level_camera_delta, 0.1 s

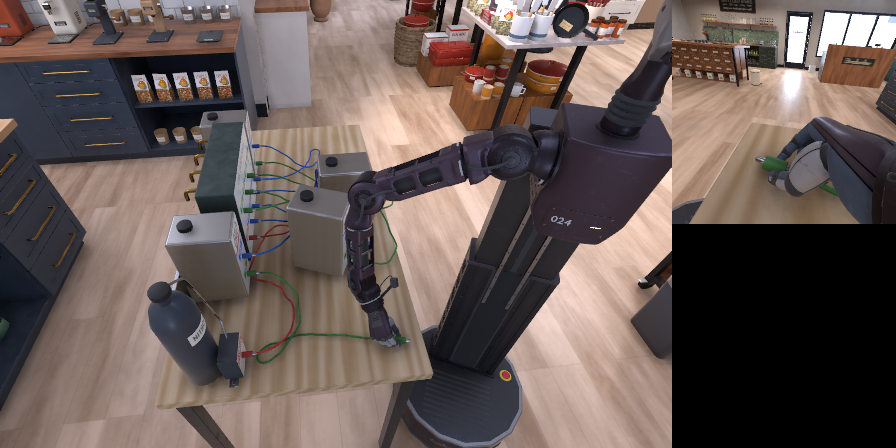R 171 955 484, 59 81 -8, -10 -3 -99, 6, tips 13 25 104, 13 50 105, 5 37 58, -9 34 52, -18 33 47. Base. Camera 1830, 0 71 70, 100 0 0

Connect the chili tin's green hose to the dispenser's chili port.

R506479500500500500494t501513496i502487495m500500498r500500499l500500499 B500500500
